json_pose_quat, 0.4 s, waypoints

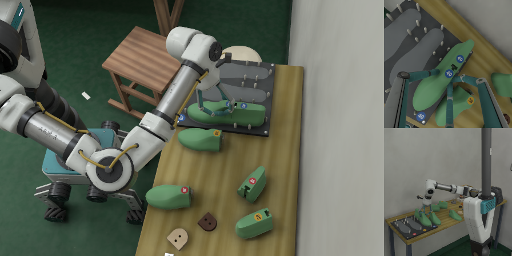R 640 -71 70, 34 -5 -94, 0 -100 6, 25, tips 0 -31 198, 0 12 195, -9 11 196. Base. Camera 650 -704 1025, -10 51 -86, 100 5 -8
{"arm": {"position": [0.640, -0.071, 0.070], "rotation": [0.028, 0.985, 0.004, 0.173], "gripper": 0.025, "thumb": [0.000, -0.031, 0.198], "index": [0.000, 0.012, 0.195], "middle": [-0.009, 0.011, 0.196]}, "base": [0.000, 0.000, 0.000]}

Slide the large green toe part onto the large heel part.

{"arm": {"position": [0.643, -0.080, 0.134], "rotation": [0.030, 0.985, -0.014, 0.172], "gripper": 0.125, "thumb": [0.000, -0.069, 0.199], "index": [0.059, 0.034, 0.199], "middle": [-0.060, 0.035, 0.199]}}
